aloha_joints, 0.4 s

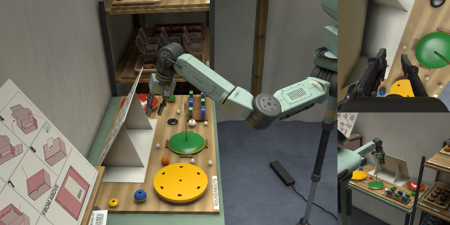R joints -34 88 61 75 104 100 -133, 886 -34 199, 29 -13 -95, -96 -11 -27, 32. Torso joints 608. Base. Camera 935 1151 916, -7 -85 -53, -99 12 -6
[-0.585, 1.541, 1.068, 1.315, 1.824, 1.737, -2.315, 0.26, 0.608, 0.000, 0.000, 0.000]

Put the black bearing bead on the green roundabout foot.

[-0.553, 1.401, 1.102, 1.250, 1.870, 1.747, -2.688, 0.26, 0.608, 0.000, 0.000, 0.000]
